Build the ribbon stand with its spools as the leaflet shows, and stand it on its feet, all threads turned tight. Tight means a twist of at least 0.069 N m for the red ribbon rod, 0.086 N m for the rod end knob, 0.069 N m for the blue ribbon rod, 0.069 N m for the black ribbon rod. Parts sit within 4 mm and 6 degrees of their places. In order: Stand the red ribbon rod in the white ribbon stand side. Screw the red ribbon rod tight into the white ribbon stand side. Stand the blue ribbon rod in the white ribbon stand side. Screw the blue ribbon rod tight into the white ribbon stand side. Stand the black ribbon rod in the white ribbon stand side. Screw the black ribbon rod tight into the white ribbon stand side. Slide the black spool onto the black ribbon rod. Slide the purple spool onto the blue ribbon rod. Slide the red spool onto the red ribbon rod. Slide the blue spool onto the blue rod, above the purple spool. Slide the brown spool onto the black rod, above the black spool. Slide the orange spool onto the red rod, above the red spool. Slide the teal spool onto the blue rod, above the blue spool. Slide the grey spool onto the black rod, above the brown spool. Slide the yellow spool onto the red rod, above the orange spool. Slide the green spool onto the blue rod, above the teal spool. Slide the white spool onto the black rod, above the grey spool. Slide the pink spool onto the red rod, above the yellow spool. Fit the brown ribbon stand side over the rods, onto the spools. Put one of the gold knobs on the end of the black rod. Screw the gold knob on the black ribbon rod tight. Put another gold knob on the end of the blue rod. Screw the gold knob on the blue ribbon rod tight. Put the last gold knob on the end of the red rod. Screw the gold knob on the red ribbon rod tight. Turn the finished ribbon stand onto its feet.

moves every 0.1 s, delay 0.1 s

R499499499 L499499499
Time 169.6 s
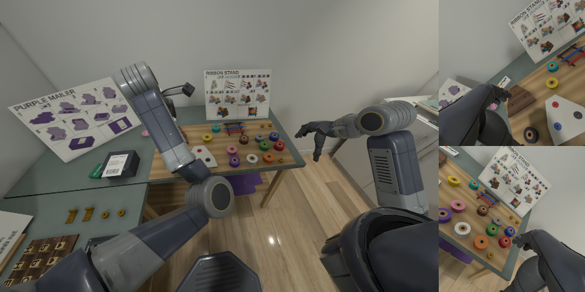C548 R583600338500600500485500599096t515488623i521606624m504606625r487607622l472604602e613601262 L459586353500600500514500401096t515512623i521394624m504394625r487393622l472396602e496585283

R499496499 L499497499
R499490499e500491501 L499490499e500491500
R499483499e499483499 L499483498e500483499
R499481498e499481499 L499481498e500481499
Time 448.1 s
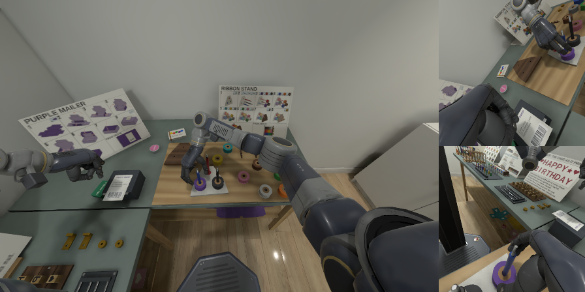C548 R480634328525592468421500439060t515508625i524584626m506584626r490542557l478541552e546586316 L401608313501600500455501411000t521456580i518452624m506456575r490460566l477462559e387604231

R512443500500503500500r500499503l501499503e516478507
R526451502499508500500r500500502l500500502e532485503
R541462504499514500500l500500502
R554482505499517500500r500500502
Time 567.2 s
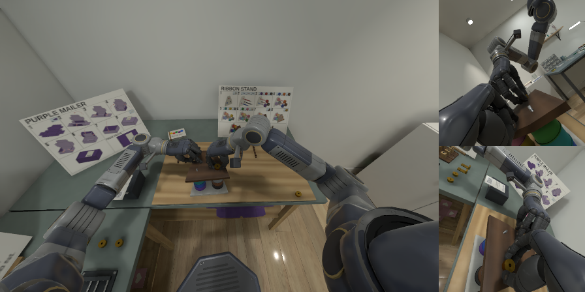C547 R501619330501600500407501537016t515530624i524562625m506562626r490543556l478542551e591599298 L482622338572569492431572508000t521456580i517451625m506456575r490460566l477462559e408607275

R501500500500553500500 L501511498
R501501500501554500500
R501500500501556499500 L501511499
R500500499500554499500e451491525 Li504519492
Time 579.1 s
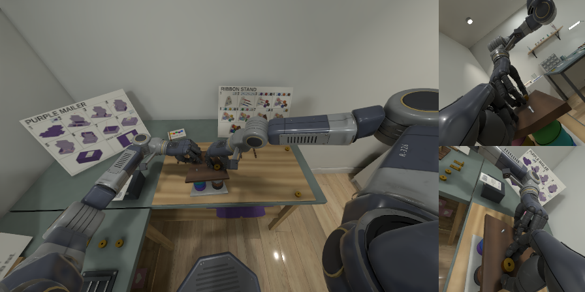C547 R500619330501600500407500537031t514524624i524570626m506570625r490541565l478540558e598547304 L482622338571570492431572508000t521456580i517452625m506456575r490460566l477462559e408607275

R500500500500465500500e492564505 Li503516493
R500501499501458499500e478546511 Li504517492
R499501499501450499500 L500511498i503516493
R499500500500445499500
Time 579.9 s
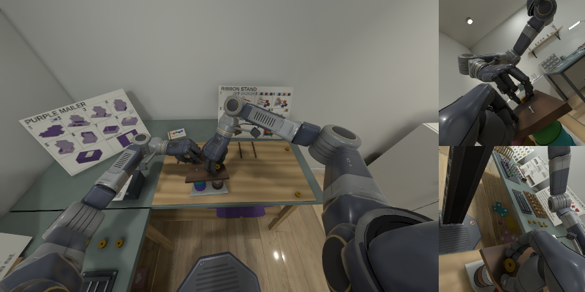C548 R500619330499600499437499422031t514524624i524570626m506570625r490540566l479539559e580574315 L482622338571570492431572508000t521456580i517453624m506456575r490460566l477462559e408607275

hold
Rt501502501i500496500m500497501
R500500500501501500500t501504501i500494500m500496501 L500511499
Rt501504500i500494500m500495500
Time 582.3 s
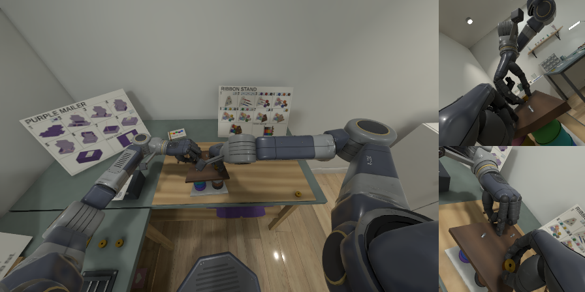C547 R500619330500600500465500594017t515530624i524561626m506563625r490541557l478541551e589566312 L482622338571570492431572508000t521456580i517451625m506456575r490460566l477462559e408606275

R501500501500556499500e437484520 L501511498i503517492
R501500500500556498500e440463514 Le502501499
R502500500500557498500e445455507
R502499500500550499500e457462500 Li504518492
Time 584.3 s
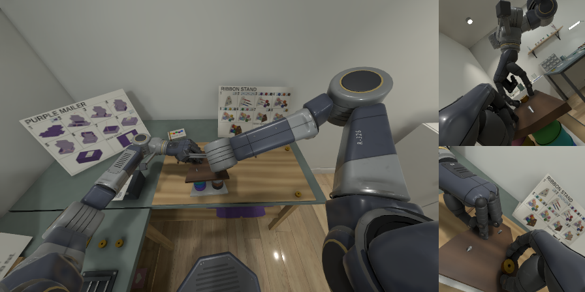C548 R500620330501600500492501600032t515523625i524571626m506570625r491540563l479540556e574539315 L482622338571570492431572508000t521456580i517453624m506456575r490460566l477462559e408607275

R500499500500459501500r499500502e542511482
R499500500500463501500l500500501e535518485
R499500501500466501500r500500501l500500501e527519488
R500500501499469501500 Li503516493
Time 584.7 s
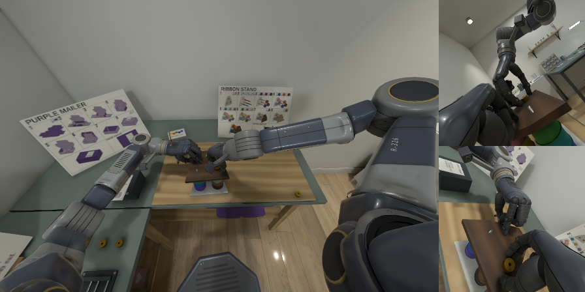C547 R500620330501600500433501574032t515523625i524571626m506570625r490540566l478540558e592541307 L482622338571570492431572508000t521456580i517453624m506456575r490460566l477462559e408607275

R500499501500471501500i500499500
R500499501501470500500l501499501e509521498
R499500501500468500500e509544501 Li503515493
R499500500500468500500e504560502 Li503514494e502504500
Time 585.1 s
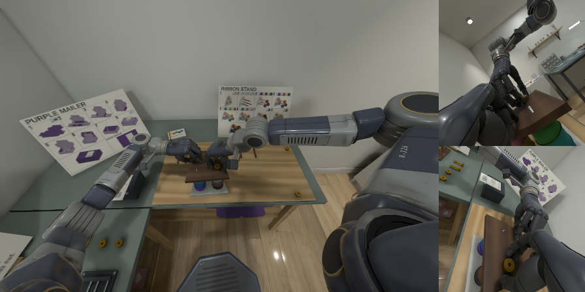C548 R500619330500600500409500542032t515523625i524570626m506570625r490540566l478540559e598548304 L482622338571570492431572508000t521456580i517453624m506456575r490460566l477462559e408606275

R500500500500466500500e494564504 Li503514493
R500500500500458500500e478554510 Li503515493
R500501499500449499500
R499501499500444499500 Li503516492
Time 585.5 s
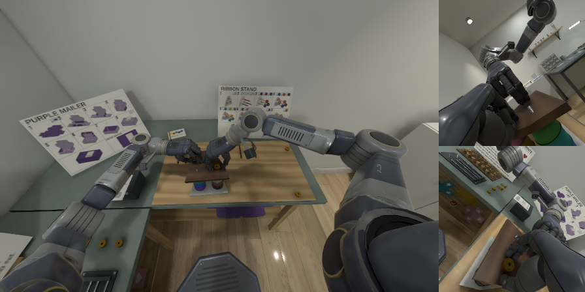C548 R500619330500600500401500483032t515523625i524570626m506570625r490540566l479539560e595573306 L482622338571570492431572508000t521456580i517452624m506456575r490460566l477462559e408607275

R499500500500445500500e453496525
R499500500500464500500 Li504517492
Li503517492
hold
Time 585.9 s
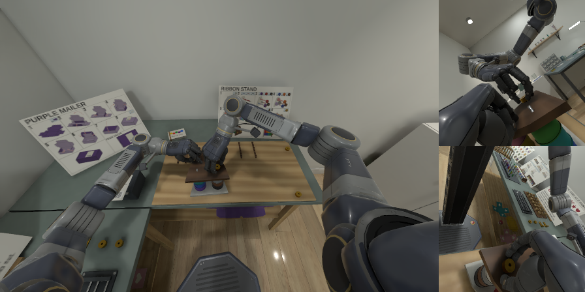C548 R500619330499600500438499422032t515523625i524570626m506570625r490540566l479539560e580574315 L482622338571570492431572508000t521456580i517451625m506456575r490460566l477462559e408607275

hold
hold
Li504517492
Rt500506500i500494500m500495500
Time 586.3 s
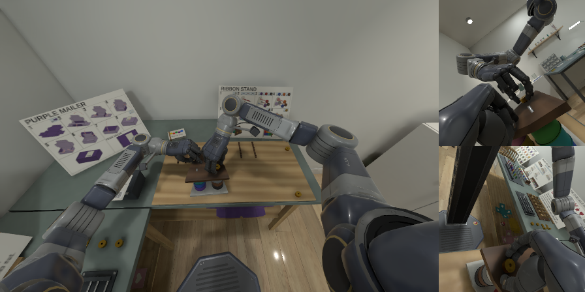C548 R500619330500600500439500421032t515523625i524570626m506570625r490540566l479539560e579574315 L482622338571570492431572508000t521456580i517452625m506456575r490460566l477462559e408607275

Li504518492
Rt500506500i500494500m500495500
R500500500500501500500t500505500i500494500m500495500
Rt500505500i500498500m500495500 Li503516493
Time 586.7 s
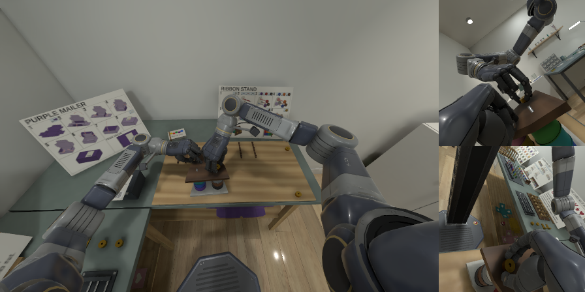C548 R500619330500600500439500421021t515528625i524564626m506565625r490540566l479539560e579574315 L482622338571570492431572508000t521456580i517452625m506456575r490460566l477462559e408607275

R500500500500501500500t500500499m500494500
Rt501505499i499495499m500498499
R500500500500501500500t501510497i499493498m500497498r500500497l500500498
R500500500500511500500t501512497i499493498l501500497
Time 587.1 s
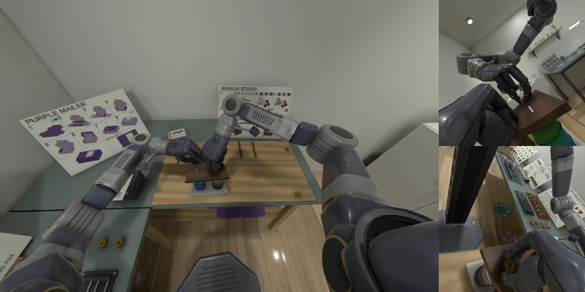C548 R500619330500600500437500422019t515529625i524563626m506562626r490540566l479539560e579574315 L482622338571570492431572508000t521456580i517452624m506456575r490460566l477462559e408607275

R500501500500532500500i499493498m500496498r500500497e527504487
R501500500501547500500r500500497l501501497 Li503515493
R501500500501552500500r500500497e539496478
R500500500500551501500t502513497i498492498m500494498r500500497l500500498
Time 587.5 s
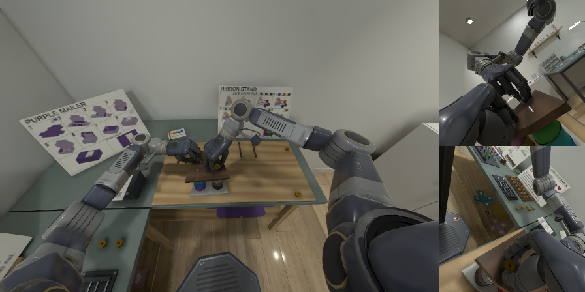C548 R500619330501600500416501446017t514530624i524562626m506562625r490540563l479539557e589575310 L482622338571570492431572508000t521456580i517452624m506456575r490460566l477462559e408607275

R500500500500546501500t503514496i498491497r500500497l500500498
R500500500500541500500l500500498 Li503516493
R500500500500539500500r500501497l500501498e506487497
R500500500500539500500m499494497l500501498
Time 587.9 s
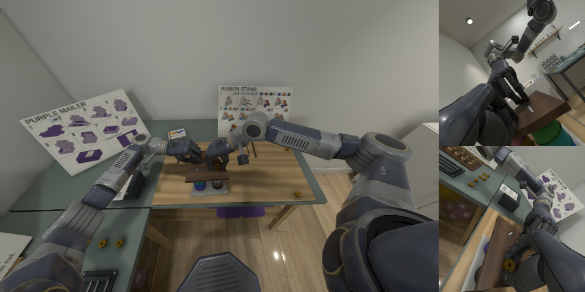C547 R500619330501600500403501523017t514531624i524562626m507562625r490540559l479540554e600570304 L482622338571570492431572508000t521456580i517452625m506456575r490460566l477462559e408607275

R500500500500539500500
R500500500500541500500
R500500500500545500500m500494498r500501499l500501499
R499500500501548500500
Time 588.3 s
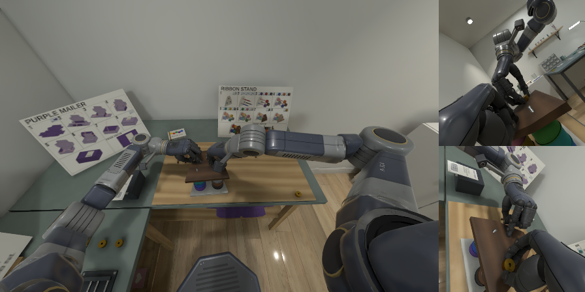C547 R500619330501600500433501574016t515531624i524562626m506562625r490541557l478541552e597568306 L482622338571570492431572508000t521456580i517452624m506456575r490460566l477462559e408607275

R499500501501552500500
R500500501500555500500r499501499e441507524
R500500500499557499500e438486522
R500501500500557499500e441462518
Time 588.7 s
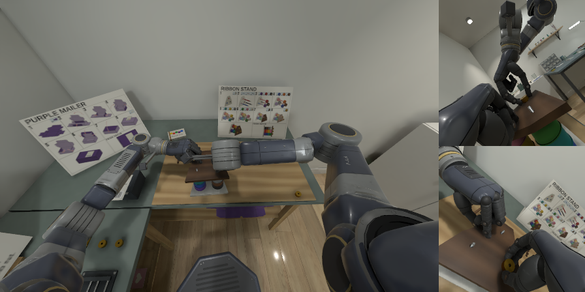C548 R500619330499600500504500600017t515530624i524562626m506561625r490542556l478542551e577572316 L482622338571570492431572508000t521456580i517453624m506456575r490460566l477462559e408607275

R500500500500557499500e445454510 Li503515493e502503499
R500499500500552499500e454459503
R500499501500531499500e475476500
R500499500499511500500
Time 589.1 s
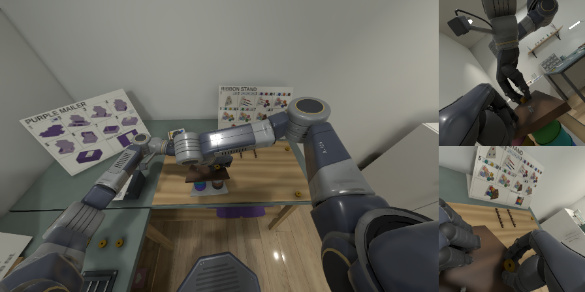C547 R500619330500600501570500571017t515530624i524562626m506561625r490542556l478542551e554556322 L482622338571570492431572508000t521456580i517452625m506456575r490460566l477462559e408607275

hold
Rt503513497i499492498m500496498r500501500
Rt502511497i499493498
Li503517493
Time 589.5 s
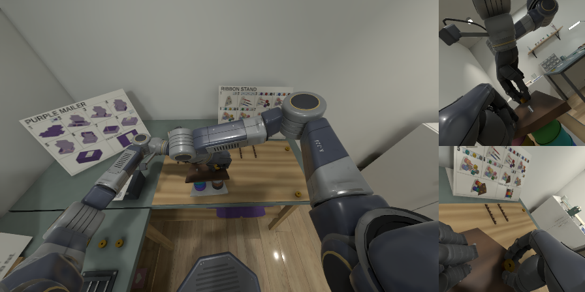C548 R500619330500600500582500557017t515530625i524562626m506562625r490543556l478542551e552554321 L482622338571570492431572508000t521456580i517452625m506456575r490460566l477462559e408607275

R501499501
hold
Li503516493
Li503516493
Rt503514497
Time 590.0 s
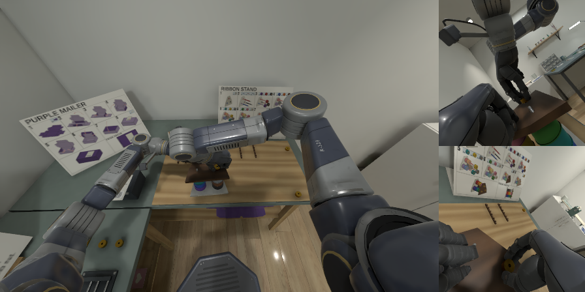C548 R500619330500600500582500557017t514530625i524562626m506561625r490543556l478542551e552554321 L482622338571570492431572508000t521456580i517453624m506456575r490460566l477462559e408607275

Rt502512497m500497499 Li503514494
Rt501506499i499497499m500498499
R500499500500499500500t500499500i500501500m500501500e498491499
Rt500498500i500502500m500502500 Li503513494
R500500500500499500500t500497500i500503500m500503500
R500501501500485500500t500497500i500504500m500504500
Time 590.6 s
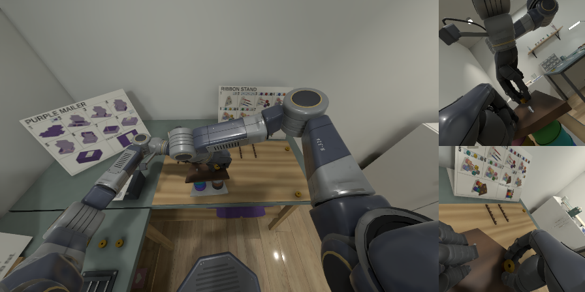C548 R500619330500600500582500558020t514528625i524563626m506562625r490543556l478542551e552552321 L482622338571570492431572508000t521456580i517453624m506456575r490460566l477462559e408607275

R500500501500463500500t500495500i500507500m500506500r500499502l500499502e524487498
R501500500500449500500t501497500m500505500r500497504l500499503
R501500499500444500500r500498506l501497504e545482490 Li502512495
R501500499500444500500r500500504l501499505
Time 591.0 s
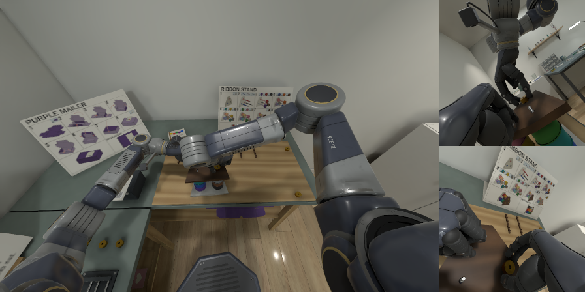C548 R500620330500600500546500589031t514523625i524570626m506569625r490542558l478541553e561548320 L482623338571570492431572508000t521456580i517453624m506456575r490460566l477462559e408607275

R500500499499444500500i499500500r500500503e558491481
R500500499499449501500r500500502l500500503e552493478 Li499513494
R500499499500457501500r500500502 L501511497
R500499499500463501500r500500502l500500502 L501511497i498511495
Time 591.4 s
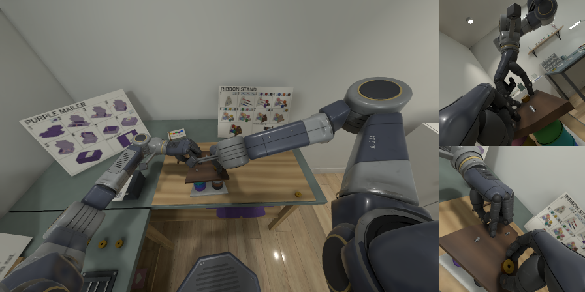C548 R500620330501600500466501594032t515523625i524571626m506570625r490541563l478540557e583543312 L482622338571570492431572508000t521456580i521453624m506456575r490460566l477462559e408607275

R500500500500466501500r500500502 Li501511495
R500501502500468501500l501500501e521510488
R499500501499469501500e517516492 Li496509495
R499499500500470501500 L500511496
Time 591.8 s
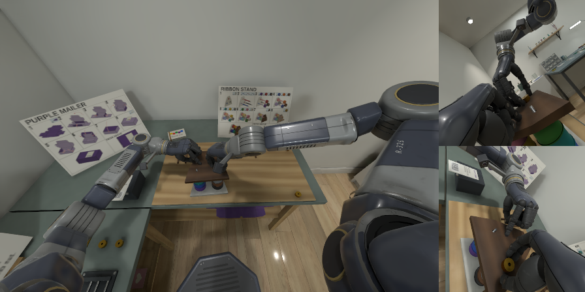C548 R500620330501600500423501563032t515523625i523571626m506570625r490541565l478539559e595543305 L482622339571570492431572508000t521456580i525455624m506456575r490460566l477462559e408607275

R499499500501469500500e509527499 Li495509495
R499499500500468500500e506549502 L501510498
R500500500500467500500e501560503 Li500511495
R500501501500464500500e490563505 Li503513494
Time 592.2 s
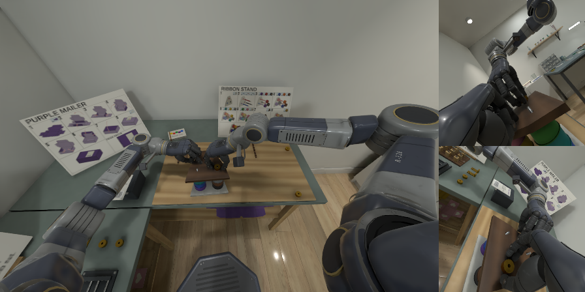C547 R500619330501600501404500527032t515523625i523571626m506570625r490541565l479539559e599556305 L482622338571570492431572508000t521456580i517452624m506456575r490460566l477462559e408607275

R500501501500455499500e475548512
R500502500500447499500 L501510500
R500501500500444499500 L500511500
R499500500500450500500e458492522
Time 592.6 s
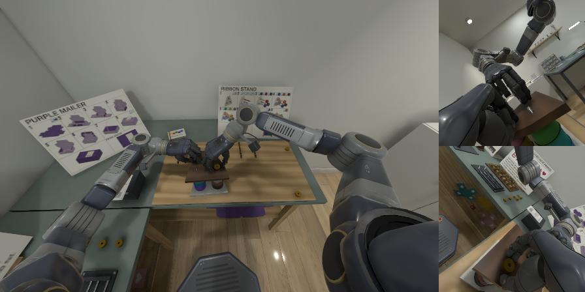C547 R500619330500600500410500457032t515523625i523571626m506570625r490541565l479539559e590576310 L482622338571570492431572508000t521456580i517452624m506456575r490460566l477462559e408607275

R499499500500471500500
Li503513495
hold
Li503515494
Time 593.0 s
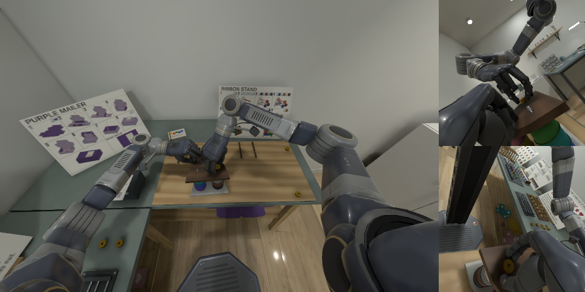C548 R500619330499600500439500421032t515523625i523571626m506570625r490541565l479539559e579574315 L482622338571570492431572509000t521456580i517451625m506456575r490460566l477462559e408607275

Li503513495
hold
R500501501
R501501500
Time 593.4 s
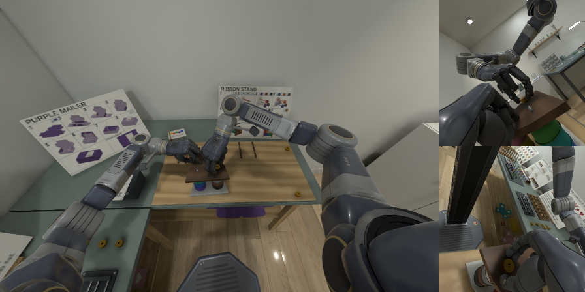C548 R500619330500600500439500421032t515523625i523571626m506570625r490541565l479539559e579574315 L482622338571570492431572508000t521456580i521452625m506456575r490460566l477462559e408607275

hold
R500500499
hold
Rt500504500i500497500m500498500
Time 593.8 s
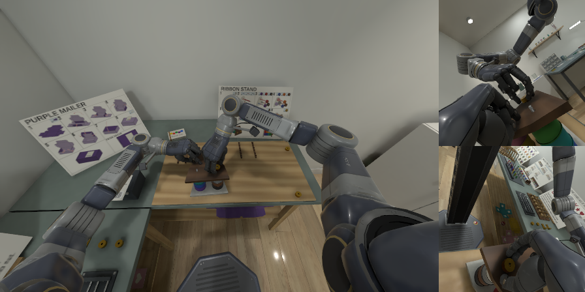C548 R500619330500600500439500421032t515523625i523571626m506570625r490541565l479539559e579574315 L482622338571570492431572508000t521456580i522452625m506456575r490460566l477462559e408607275

Rt500507500i500493500m500495500
Rt500507499m500495500
R500500500500501500500t500506499i500493499m500495500
Rt500505500i500498500m500495500
R500500500500501500500t500499500i500498499m500495500
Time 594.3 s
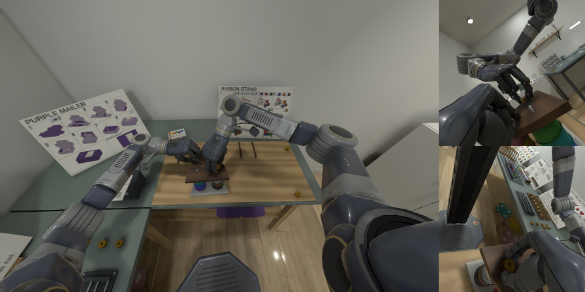C548 R500620330500600500438500421020t515530624i524565626m506565625r490541565l479539559e579574315 L482622338571570492431572508000t521456580i522452625m506456575r490460566l477462559e408607275

Rt500501499i500497499m500499499
R500500499500501500500t500506498i499494499m500498499l500500499
R501500499500502500500t501511497i499494498m500497498r500500497l500500497
R501500500500517500500l501500497
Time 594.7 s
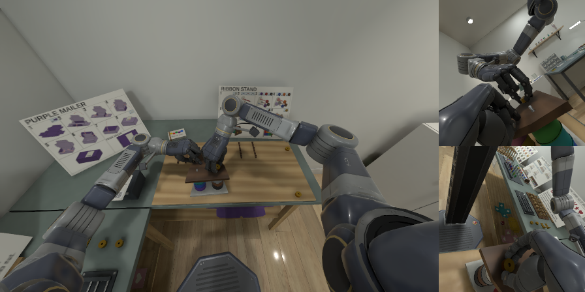C548 R500620330500600500437500422019t515530624i524564626m506563625r490541565l479539559e579574315 L482622338571570492431572508000t521456580i522452625m506456575r490460566l477462559e408607275

R500500500500538500500i499494498m500496498r500500497
R500500500501550500500r500500497l501501498e539502479
R501500500501553500500l500500498
R500499500500550501500t502511497i499493498m500496499r500500497l500500498e529490482
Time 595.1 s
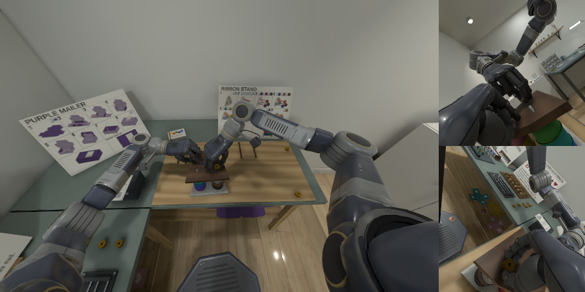C548 R500620330501600501408501460017t515531624i524564625m506562625r490541562l479539556e590576309 L482622338571570492431572508000t521456580i522452625m506456575r490460566l477462559e408607275

R499499500500544501500t502512496i499492498m500495498r500501497l500500498
R499500499500541500500l500501498
R499500499500540501500r500501497l500501498e503492498 Li497511495
R500499500500540501500t502513497l500501498
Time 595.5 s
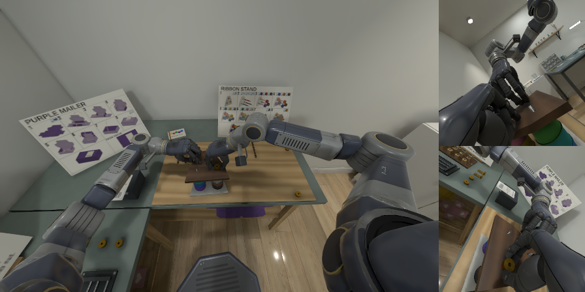C548 R500620330501600500404501528017t515531624i524563625m507562625r490541559l479540553e600570303 L482622338571570492431572508000t521456580i522453625m506456575r490460566l477462559e408607275

R500499500500540500500
R499500500500542500500r500501499l500501499 Li501510496
R499500501500545500500
R499500501500550500500e455505526
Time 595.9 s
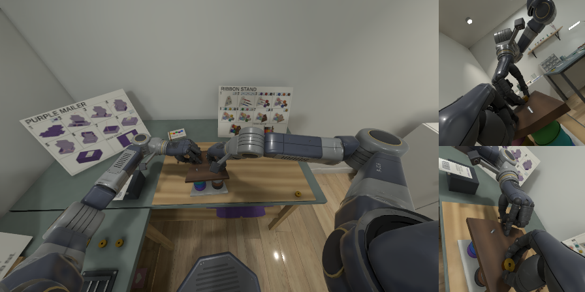C547 R500620330500600500438500578017t515531624i524563626m507562625r490542556l478541551e596570307 L482622338571570492431572508000t521456580i517453624m506456575r490460566l477462559e408607275

R499500501500554499500
R499500501500556499500e438498525 Li501509496
R499500500500557499500e437478521
R500500500500557498500e442460516 Li501509496
